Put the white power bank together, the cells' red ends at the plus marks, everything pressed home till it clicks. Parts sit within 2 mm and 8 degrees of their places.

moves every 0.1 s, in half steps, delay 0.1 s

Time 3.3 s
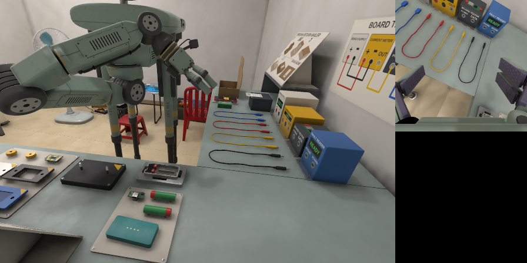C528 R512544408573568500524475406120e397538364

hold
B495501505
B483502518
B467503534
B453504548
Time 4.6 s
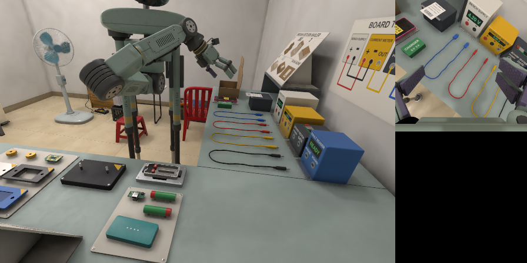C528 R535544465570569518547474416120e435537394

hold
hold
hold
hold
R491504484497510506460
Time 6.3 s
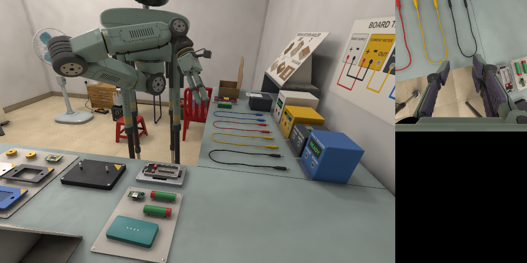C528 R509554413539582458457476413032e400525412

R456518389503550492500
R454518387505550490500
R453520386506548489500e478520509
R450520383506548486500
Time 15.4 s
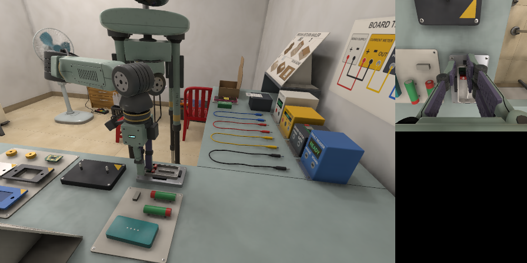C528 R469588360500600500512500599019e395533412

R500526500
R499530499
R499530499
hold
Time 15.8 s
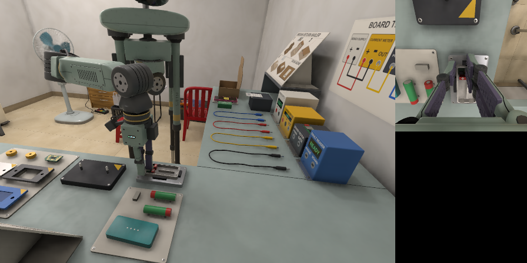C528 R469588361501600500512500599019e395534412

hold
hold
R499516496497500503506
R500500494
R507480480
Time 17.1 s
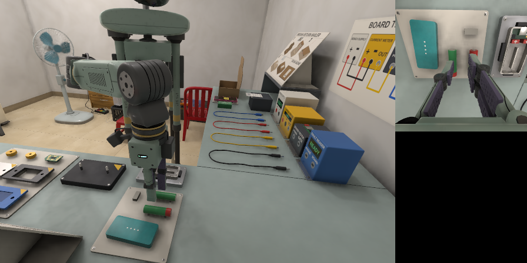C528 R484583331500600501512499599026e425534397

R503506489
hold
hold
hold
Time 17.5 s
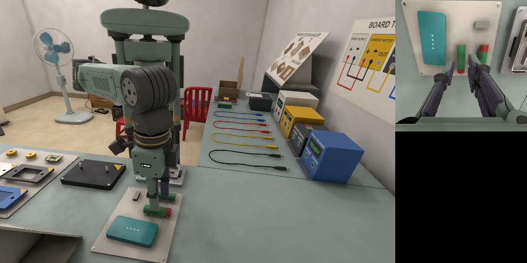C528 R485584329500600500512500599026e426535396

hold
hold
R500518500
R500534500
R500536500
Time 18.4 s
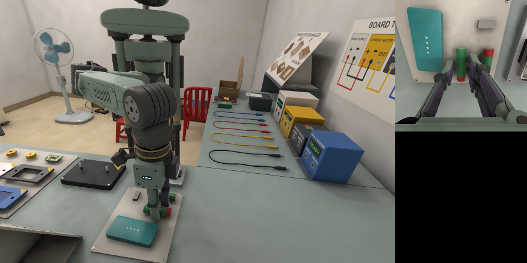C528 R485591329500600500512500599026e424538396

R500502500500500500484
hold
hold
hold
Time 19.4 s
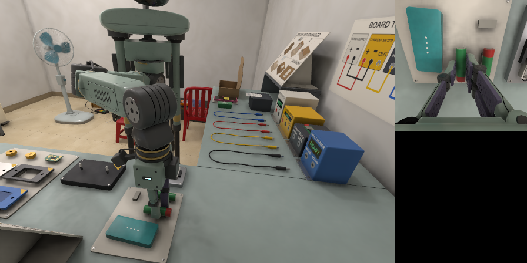C528 R485591329500600500512500599017e424538396

R500454508500478500500
R499448514500458500500
R499460523501434499500
R499480528501414499500
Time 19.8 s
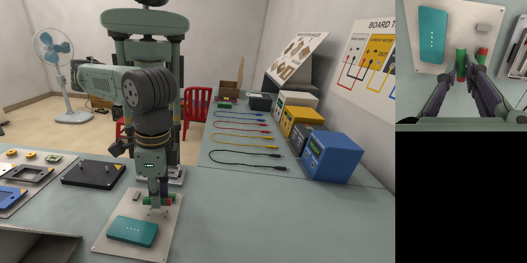C528 R485582331500600499491501600017e424534397

R500494533501402499500
R500500533503400497500
R500500533503402497500
R498500534503400497500
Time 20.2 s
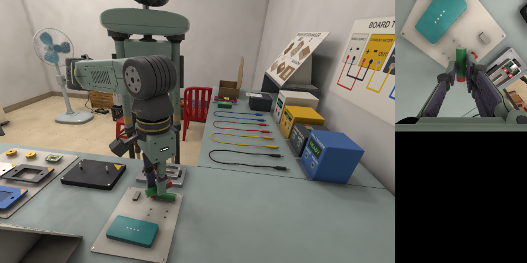C528 R485581337502600501429500571017e419536398

R501500534503400500500
R500500533503402500500
R501500534503400500500e491492505
R500500533503400500500e491490505
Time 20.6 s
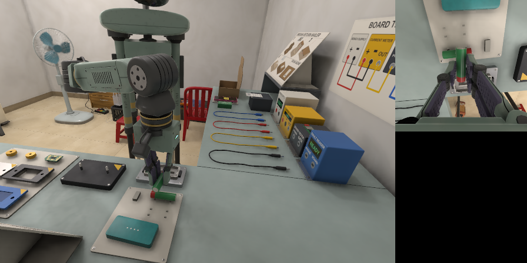C528 R485581344500600504400500507017e416536399

R501500534504400502500
R501500534504400502500e494482508
R500500533504400502500e492480510
R500498533503400503500
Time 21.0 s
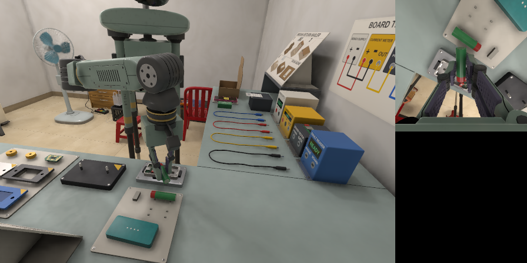C528 R485581351496600505421499439017e414533401

R501500534503406503500
R501502531501412501500
R499502523501432501500e490494507
R499504514501454501500e494478511
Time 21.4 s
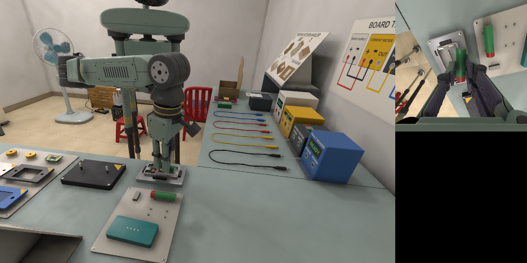C528 R485581358492600501474499403017e412534402

R501508507501478501500e497482508
R500512503
R500512500
hold
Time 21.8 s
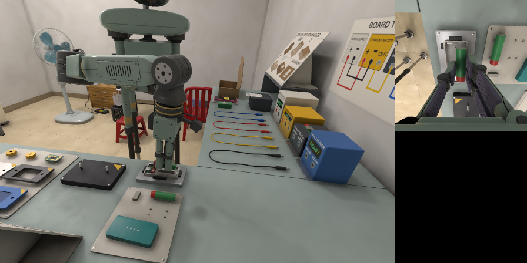C528 R485583359491600501489500401017e412532402

R500502500
hold
hold
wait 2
R500506500
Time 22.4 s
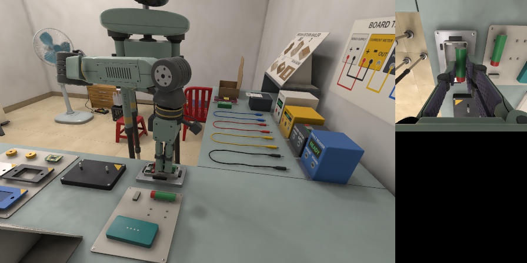C528 R485583359491600501488500401017e412532402

R500512500
R500512500
R501508499
R503504500
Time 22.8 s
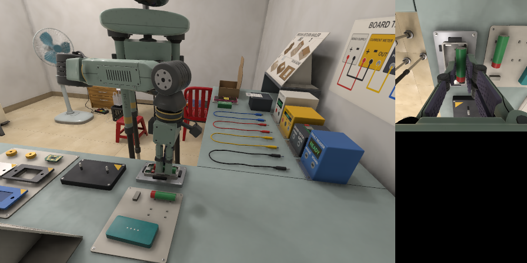C528 R485585359491600501488500401017e412533402

R503504500500500497500
R501504501499500493500
R499504501499500490500
R497506500498500489500
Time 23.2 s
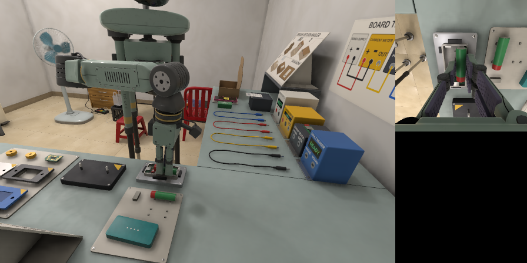C528 R485586359495600500488500401017e410535403

R497508500499500490500
hold
R500506500
R500506500
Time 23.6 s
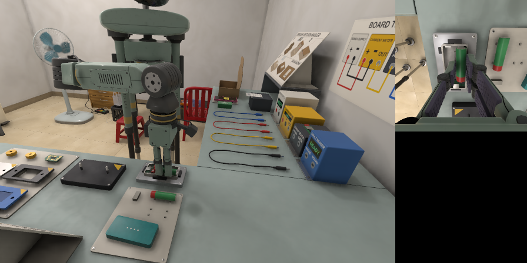C528 R485587359500600500488500401017e407536404

hold
hold
R500506500500500500510
R500506500500500500507
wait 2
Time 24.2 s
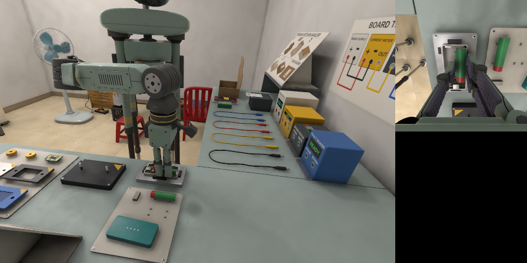C528 R485588359500600500488500401024e407537404

R500490500
R500474500
R501472510
R503484527
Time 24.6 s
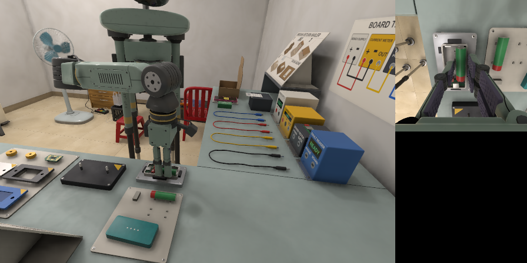C528 R485585359500600500488500401024e407535404

R503502530
R502512517
R501518504
R501522501
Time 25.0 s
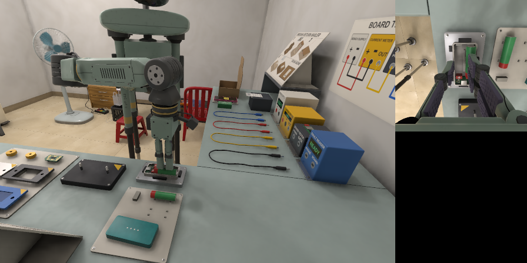C528 R485585364500600499488499401025e405535405

R500526500
R500526500
R500528500
hold
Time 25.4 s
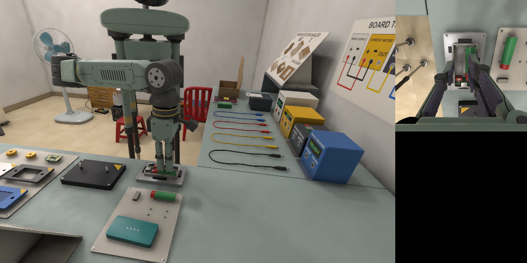C528 R485586364500600498488498401024e405535405

hold
R501514501
R501502499
R501486489504498499500
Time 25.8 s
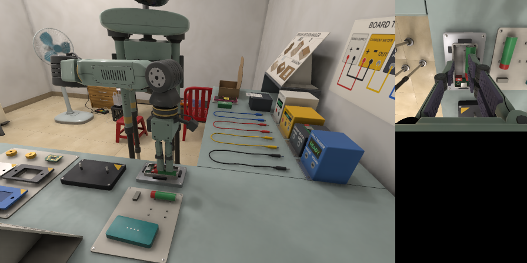C528 R485586364499600498488498401025e405535405

R501474475499498499500
R504478451493500501500
R503492429489502502500
R504500418486502502500
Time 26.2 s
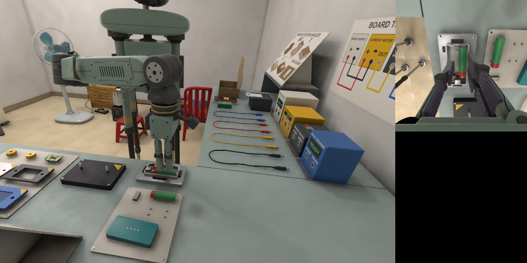C528 R486582357499600496489496401024e409533403

R502502419484500501500
R504502439487500501500
R502506460
R501508480496500501500
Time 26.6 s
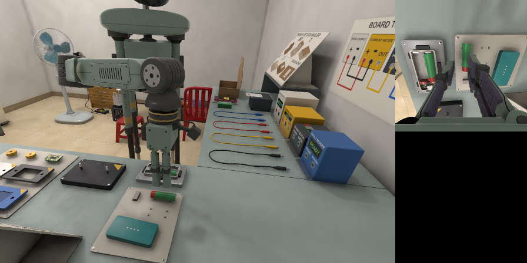C528 R487583342499599487488487402024e414534401

hold
hold
hold
R500518500
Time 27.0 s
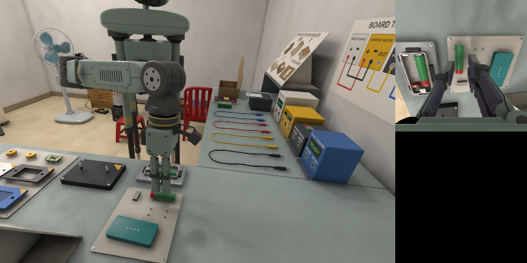C528 R487583341498599486488486402024e414534401

R500536500499500499500
R500540500
R500528500
R501514499
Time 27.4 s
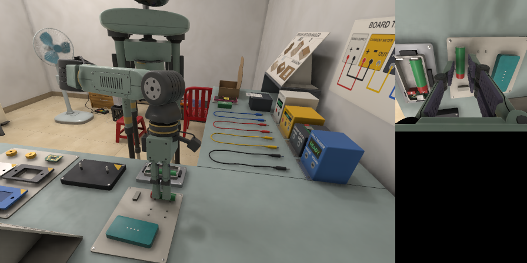C528 R487590341499599486488486402024e413537400

R500508500
hold
hold
hold
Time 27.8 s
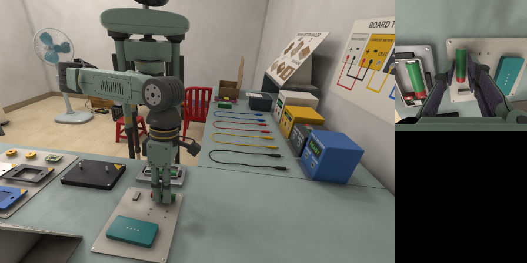C528 R487591341499599486488486402024e413538400

R500500500500500500485
hold
R500502500
hold
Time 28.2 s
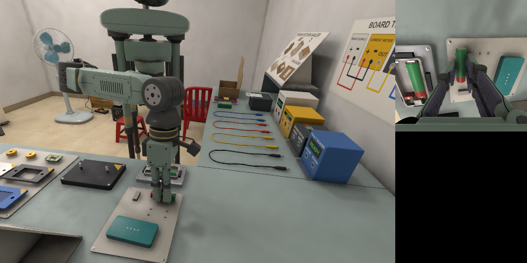C528 R487591341499599485488485402018e413538400

hold
hold
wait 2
R500488500
R500472506
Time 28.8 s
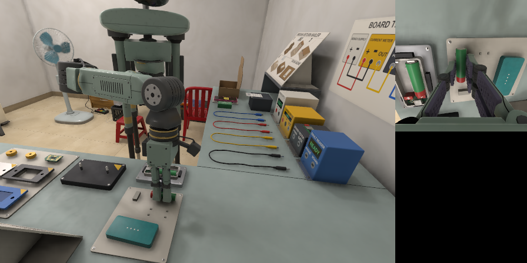C528 R487591341499599485488485402017e413537400

R500454530496500504500
R499448558494500508500
R498462591491498511500
R496482606489498512500
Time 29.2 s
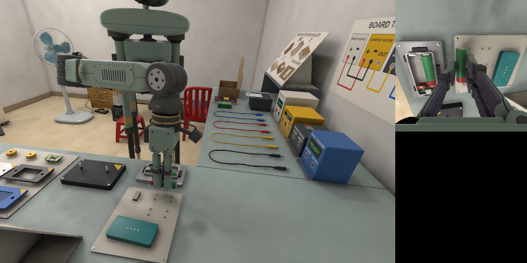C528 R486582349495598482489482402017e410530404

R497498589492500510500
R497504562495500507500
R499510528
R501514510501500501500
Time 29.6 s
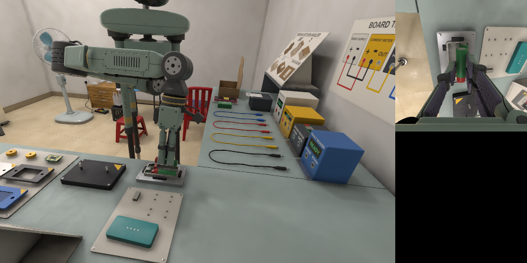C528 R486582365489596476491475404017e406526408

R501512501
hold
R500502500
hold
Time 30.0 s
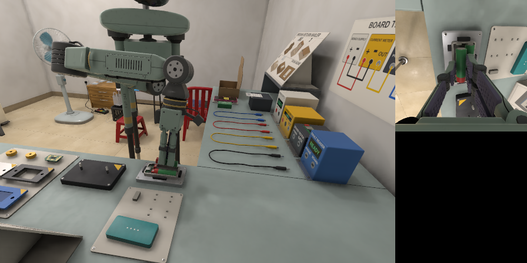C528 R486584366489597477491476403017e406526408

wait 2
R500506500
R501510501
R501512501
R501508499
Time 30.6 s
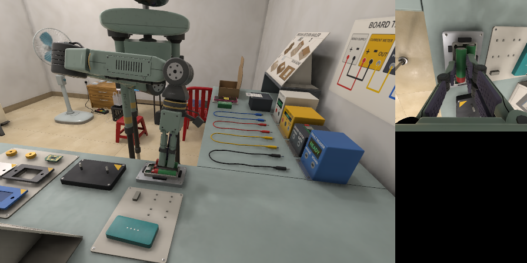C528 R486585366489597477491476403017e406527407

R501504499
R503502500500500497500
R501504501499500493500
R499506501499500490500
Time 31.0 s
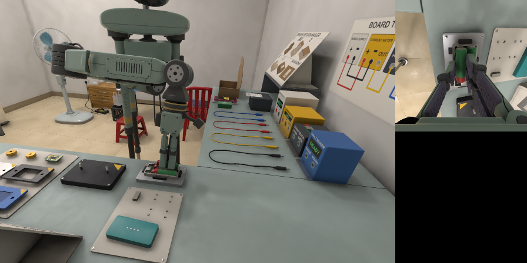C528 R486586366491597476490476404017e405528407

R497506500498500489500
R497506500499502490500
hold
R500506500
